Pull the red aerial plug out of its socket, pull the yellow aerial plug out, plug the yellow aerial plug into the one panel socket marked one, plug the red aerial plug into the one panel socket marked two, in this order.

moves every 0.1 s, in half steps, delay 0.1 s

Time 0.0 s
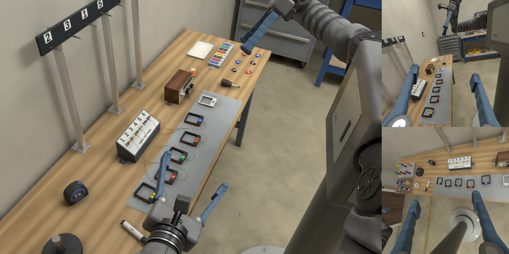C545 R546626462443580479514534593124e605627537 L512645363529511595588535469124e559684280

hold
R500502504502498499500 L501500497496502500500
R500506509505494497500 L501500493489506501500
R499512521510490493500 L501502484479514502500
R500520531513484491500 L502502477469522505500
R499526543517478489500 L503504467458528506500
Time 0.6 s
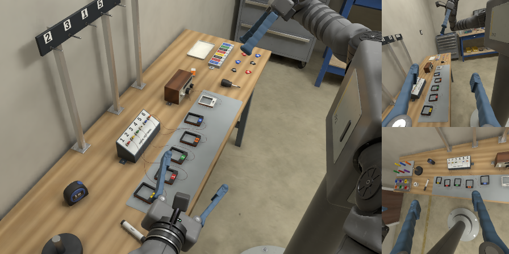C545 R546628464446582480512531594124e607626538 L512645361533517593587533463124e555678276

R500532554520470487500 L507506456449532506500
R500538565520464487500 L508510442445536506500
R501546573520460490500 L513512428440538506500
R502556582515452495500 L522518410445536506500
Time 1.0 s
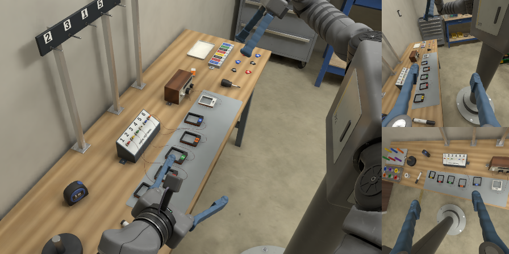C545 R546633472455587481497520598124e617626540 L513646354548542577577523440124e545657269

R502564591509446500500 L532524392449532506500
R497572591497442508500 L539534383466522504500
R493574582486444516500 L546542387483508502500
R483574567474450529500 L541550414503492501500
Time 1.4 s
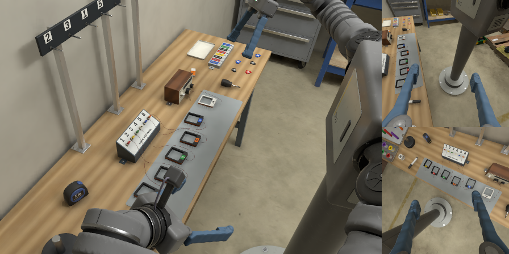C545 R546643486462588471468517593124e638625541 L518650338558560555565507424124e549640259

R472570550466462540500 L530552453518474500500e617400418
R460566536461476547460 L511550503526460498460
R452562525460490550460 L490546546530448498460e577354458
R447558516462502549460 L471542575532440497460
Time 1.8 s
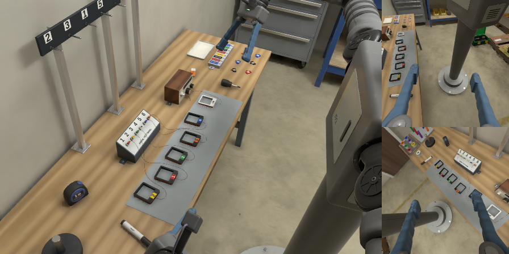C545 R543654493457575449446524581124e653615539 L523658330552556565572512432124e563629249

R445556506467510546500 L457542592532434497500
R443554498473518540460 L447542599532430497460
R438552489478522536460 L442542606531430495460
R435552482483524529460 L438542612531430495460
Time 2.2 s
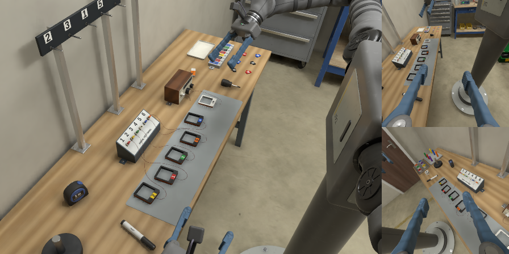C545 R534663495440551438441525577084e655614538 L518665343528542586590520461084e569614246

R432552476488526524460 L435540619529432494460
R429552471491530518460 L434542621526436494460
R430550468494532514466 L435542623521438494500
R429548467497532511500 L436542625519442493500
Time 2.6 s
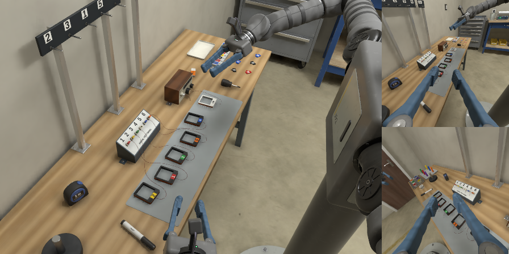C545 R522672492424535445450523584030e649624539 L507672363492525596598520503015e567626247

R429546467498532510500 L436538625518444491500
R428544465498532510500 L434536626515446490500
R428542465500532509500 L431534625514448488500
R433542465502532508500e429568493 L431534625510450488500
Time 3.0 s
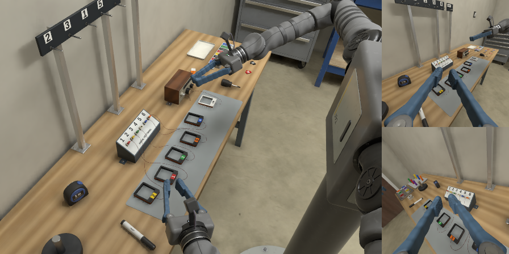C545 R511680488414531460465521591015e641634540 L496680382464518592593514533015e560650255

R434544467503530505500e427570490 L435534628507454487500
R437546469504528503500e426570486 L437536628502456486500e438634633
R437546469504526498500 L439536627498458483500e439624648
R438544471506526495500 L439538627494460480500e441610662
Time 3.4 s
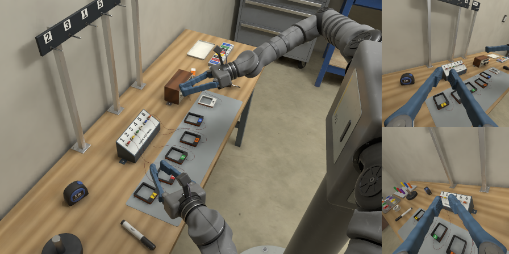C545 R502687484408528473478519596015e632642539 L487685399446517582584507554015e553667268

R441546472508524489500 L441540627492462479500
R442550474510524484500 L441542627489464479500
R443550477511522478500 L443546626487464475500
R445552476511520474500 L442548624485464474500
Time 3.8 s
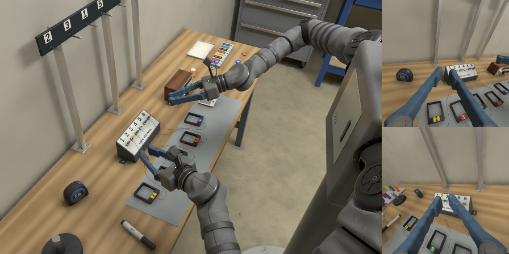C545 R491695479407534489494515599015e614652534 L475694420431529566569500572015e542685301

R446554478514518470500 L444552623484466472500
R451554478513516469500 L450554618481468472500
R454552481513514469500 L454554609481470472500
R463546485511512469500 L463550595483472475500
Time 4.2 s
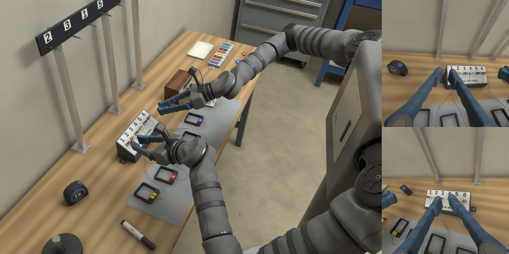C545 R482704476413549501506508599015e599655528 L466703438426545550555498584015e538689331

R469540489509510473500 L470546578485476479500
R478530491507508478500 L478538563486480482500
R485522492505506484500 L485526546491486487500
R490514494503504489500 L491516531494490492500
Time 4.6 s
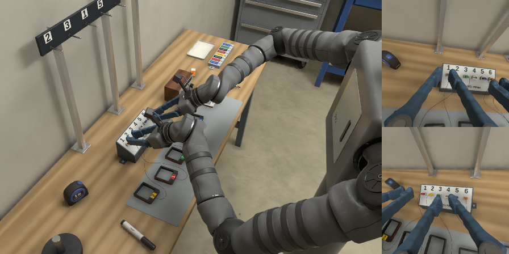C545 R477710474420560508512502599015e589655523 L461712450427558535543500590015e537686351

hold
L497502508499498498500
L500498504
hold
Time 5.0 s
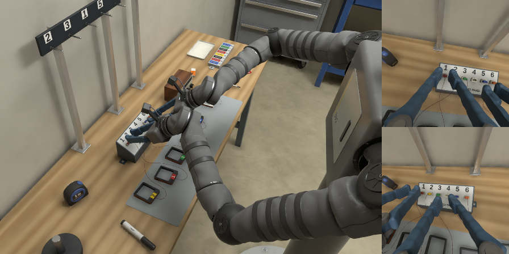C545 R476712473423563510513500599015e587655522 L460713452427561532540500592015e537685355

hold
hold
L496510502
L494520505
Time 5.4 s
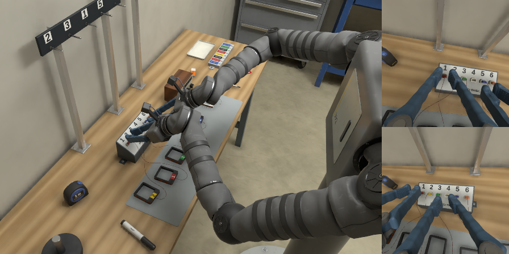C545 R476711473423563510513500599015e587655522 L460713453427561532540500592015e537685355

L492528506
L490528507
L489524505
L488522504
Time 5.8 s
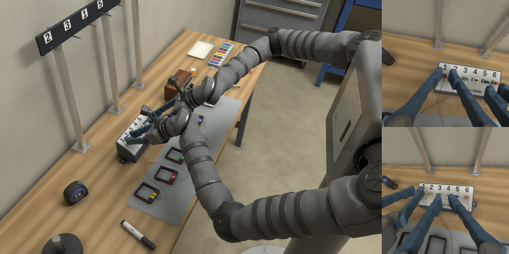C545 R476711473423563510513500599015e587655522 L459718454427561532540500592015e537685356

L489520505
L491518505
L493514504
L495510503
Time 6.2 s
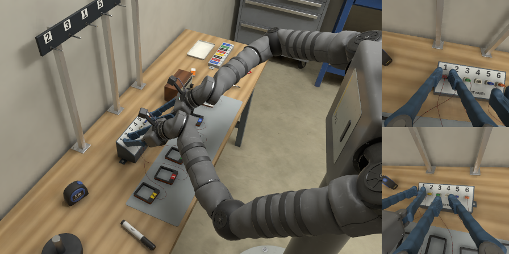C545 R476712473423563510513500599015e587655522 L457721454427561532540500592015e537684357

L496506502
L498504501
hold
L500500500500500500485
hold
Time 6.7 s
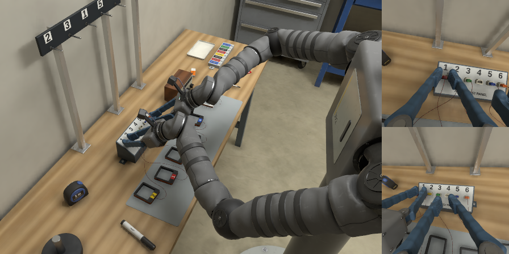C545 R476711473423563510513500599015e587655522 L457721455427561532540500592015e537684357

hold
hold
hold
hold
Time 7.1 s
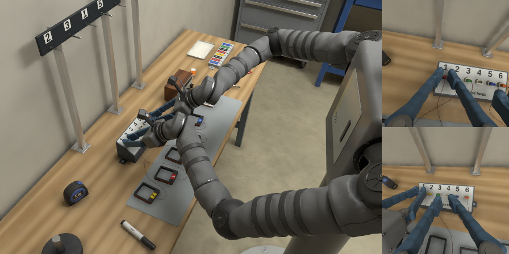C545 R476712473423563510513500599015e587655522 L457721455427561532540500592010e537684357

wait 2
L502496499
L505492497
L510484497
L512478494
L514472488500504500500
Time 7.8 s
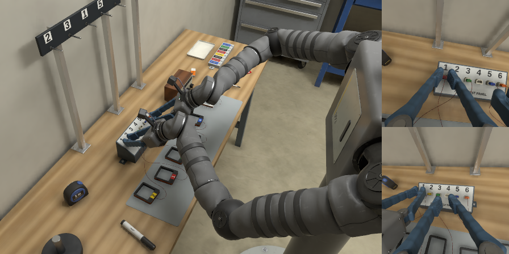C545 R476712473423563510513501599015e587655522 L457720454427561532540500592010e537684357

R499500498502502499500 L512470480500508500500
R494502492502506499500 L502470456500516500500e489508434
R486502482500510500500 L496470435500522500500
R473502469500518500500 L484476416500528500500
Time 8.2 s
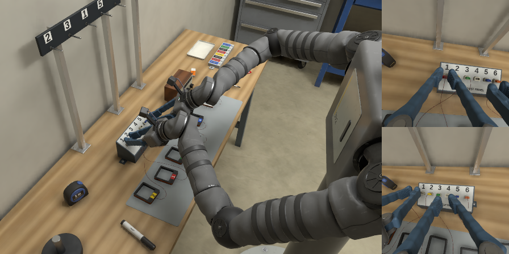C545 R476712472423563512515500599015e586655521 L459715449430561537546500589012e536686348

R460502457500524500500 L477484411500528500500
R450506451500528500500 L475490416500528500500
R446512451500530500500 L476494427502524499500
R450520458500528500500 L480496443502518499500
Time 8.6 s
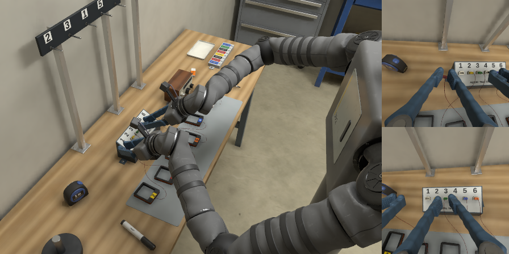C545 R470712466425563520527500596015e578659513 L456713437435561545557501582010e532684333

R456524466502526499500 L485496458499514498500
R467528479500518500500 L492498475
R478528489
R485526497
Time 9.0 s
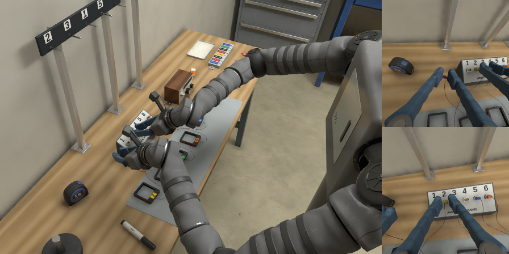C545 R462717461429563530540500592015e568665499 L453712430439561550564500577010e530680322

R487524502
R488520504
R491518505
R493514504
